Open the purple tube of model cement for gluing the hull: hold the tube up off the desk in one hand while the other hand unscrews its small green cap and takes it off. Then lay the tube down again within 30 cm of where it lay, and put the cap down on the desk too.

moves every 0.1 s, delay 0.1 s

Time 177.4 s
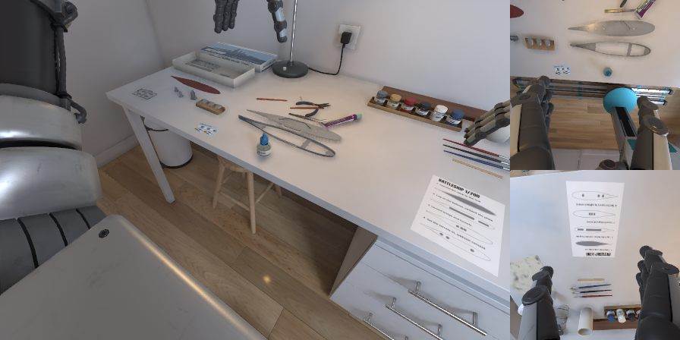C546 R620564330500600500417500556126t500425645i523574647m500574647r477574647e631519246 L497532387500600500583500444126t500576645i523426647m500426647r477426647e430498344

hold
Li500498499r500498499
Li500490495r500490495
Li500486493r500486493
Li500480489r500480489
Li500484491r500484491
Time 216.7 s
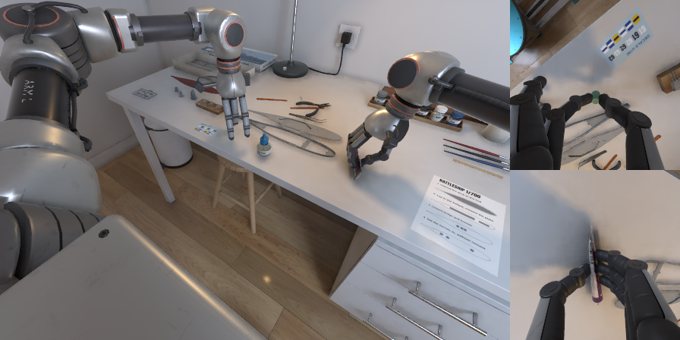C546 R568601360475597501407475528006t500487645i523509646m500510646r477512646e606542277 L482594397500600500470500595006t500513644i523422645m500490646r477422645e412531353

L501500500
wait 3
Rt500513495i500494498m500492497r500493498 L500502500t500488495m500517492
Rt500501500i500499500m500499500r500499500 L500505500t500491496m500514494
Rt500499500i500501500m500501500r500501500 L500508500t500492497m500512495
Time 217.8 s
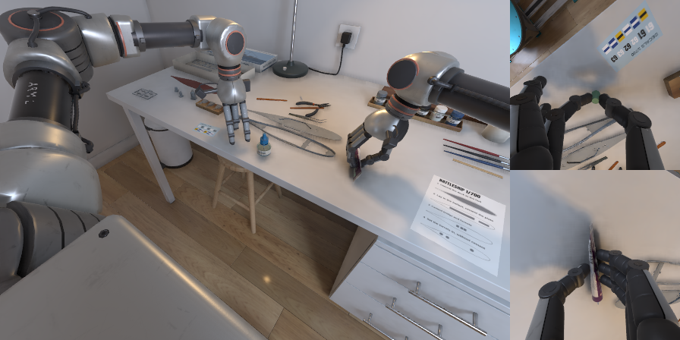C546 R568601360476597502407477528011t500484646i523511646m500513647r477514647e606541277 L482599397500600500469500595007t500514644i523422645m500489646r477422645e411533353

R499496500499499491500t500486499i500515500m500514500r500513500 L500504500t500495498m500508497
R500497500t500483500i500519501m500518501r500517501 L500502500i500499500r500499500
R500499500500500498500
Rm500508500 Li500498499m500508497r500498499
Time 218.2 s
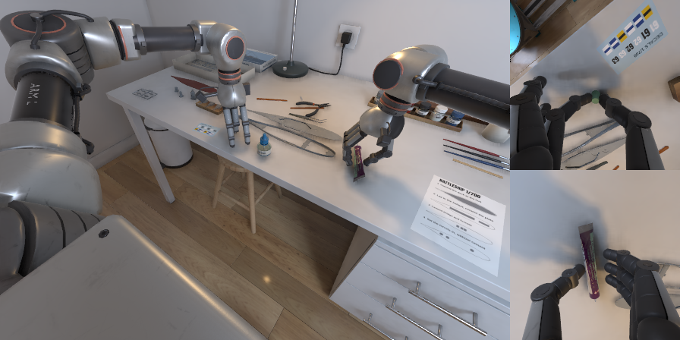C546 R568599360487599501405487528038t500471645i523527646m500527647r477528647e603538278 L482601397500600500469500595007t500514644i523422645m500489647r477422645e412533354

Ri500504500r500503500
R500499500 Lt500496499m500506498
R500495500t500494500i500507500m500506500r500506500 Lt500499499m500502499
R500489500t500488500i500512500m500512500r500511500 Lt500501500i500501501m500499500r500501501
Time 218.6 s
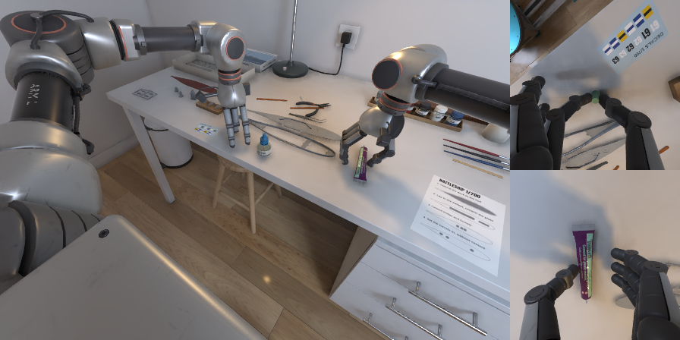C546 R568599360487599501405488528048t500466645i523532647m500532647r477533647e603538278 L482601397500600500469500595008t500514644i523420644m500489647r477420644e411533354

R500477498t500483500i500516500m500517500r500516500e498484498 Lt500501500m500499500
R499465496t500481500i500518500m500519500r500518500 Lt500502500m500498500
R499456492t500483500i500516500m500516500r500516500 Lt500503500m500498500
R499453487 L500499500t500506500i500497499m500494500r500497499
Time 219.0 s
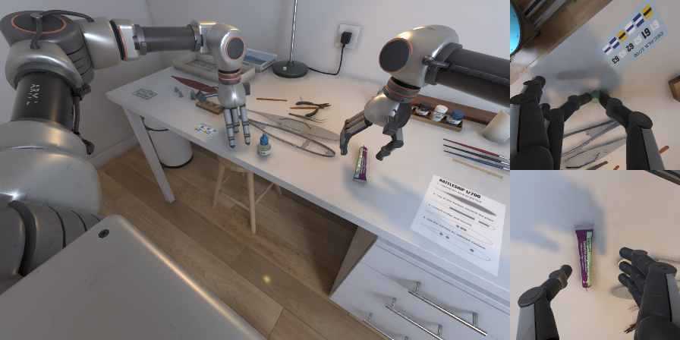C546 R568589360487599501405488528078t500452645i523547647m500548647r477547647e602532277 L482601397500600500469500595011t500516645i523421645m500487647r477421645e411533354

R499456481r500506499 L500491500t500511500i500487493m500489500r500487493
R499462477r500502499e511476484 L500479499t500515500i500483489m500485499r500483489
R499474480e509481486 L499463496t500518500i500484489m500482499r500484489
R499486485 L498450492t500520500i500488491m500481500r500489492
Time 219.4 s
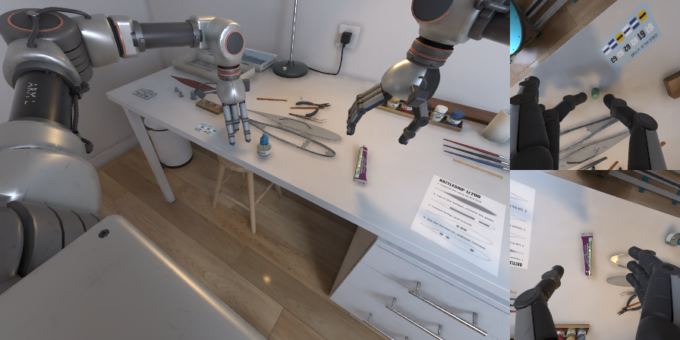C546 R567570352488599501405488528098t500442645i523558647m500557647r477558647e606522271 L482596396500600500469500595029t500524645i523411640m500478647r477411640e411532353

R499495492 L496446484t500516500i500492494m500484500r500492493
L494450477t500510500i500495496r500495496e491482490
L494463477
R500500500 L495478481i500499499r500498498
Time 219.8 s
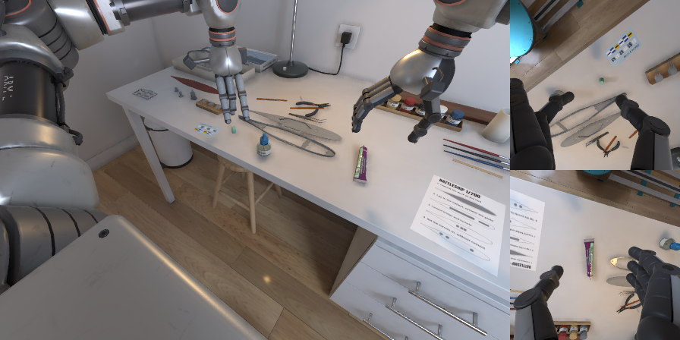C546 R567567348487599501405487528099t500441645i523558647m500558647r477558647e608519269 L480574390500600501469499595066t500542645i523399630m500459647r477400631e408525349

L497491489
hold
Li500498498
L500500500i500498498
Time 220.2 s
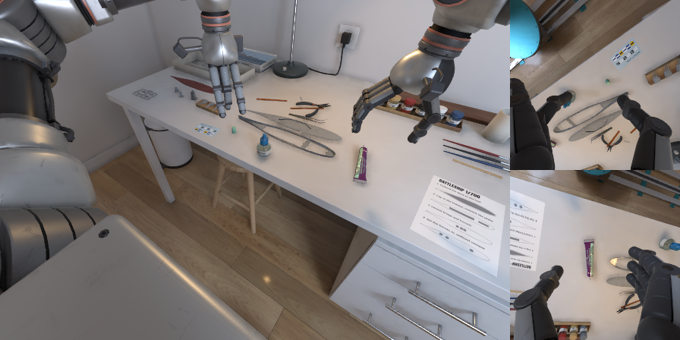C546 R567567348487599501405487528099t500441645i523558647m500558647r477558647e608519269 L479568385500600501469499595069t500544645i523399631m500457646r477398629e406524348

hold
hold
hold
hold
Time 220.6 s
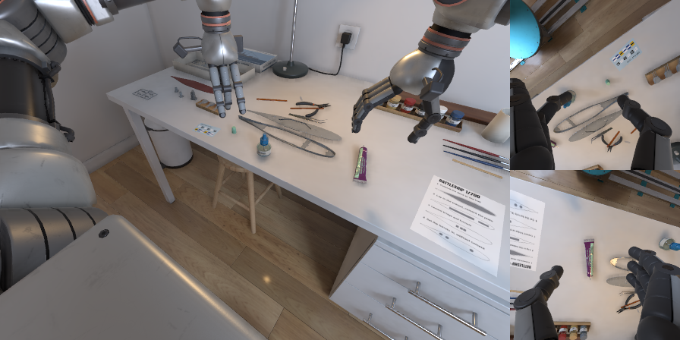C546 R567567348487599501405488528099t500441645i523558647m500558647r477558647e608519269 L479568385500600500469500595069t500544645i523399631m500457646r477398629e406524348

hold
hold
hold
hold
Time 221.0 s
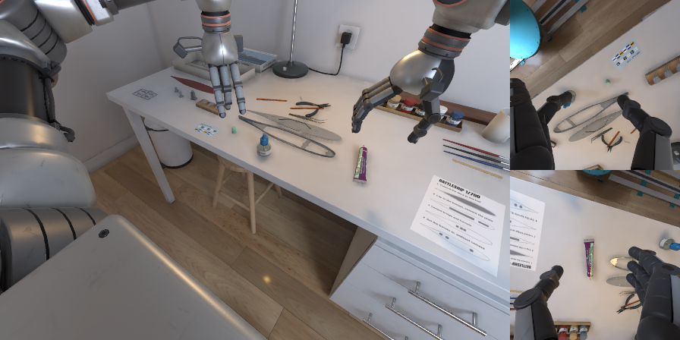C546 R567567348487599501405488528099t500441645i523558647m500558647r477558647e608519269 L479568385500600500469500595069t500544645i523399631m500457646r477398629e406524348

done
